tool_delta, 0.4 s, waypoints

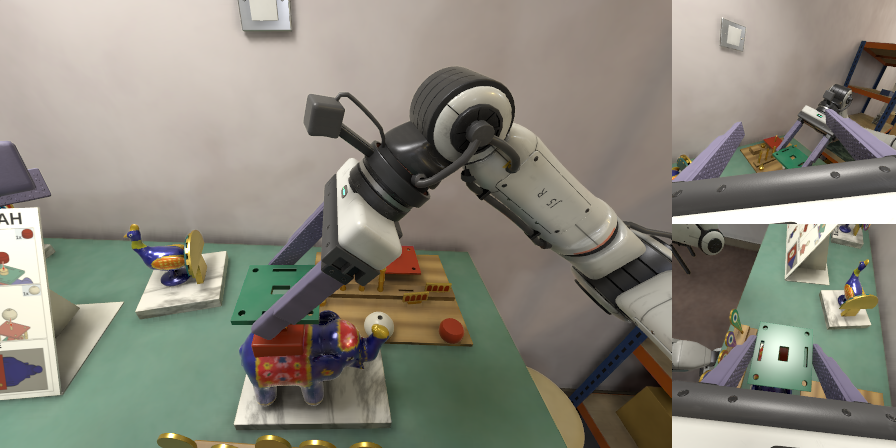R -71 254 232, -64 77 0, -1 -1 100, 84. L -215 83 175, 71 7 71, 67 -38 -64, 128. Base. Camera 463, 0 56 83, 100 0 0

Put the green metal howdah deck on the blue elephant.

R487491520501500500490 B500500500
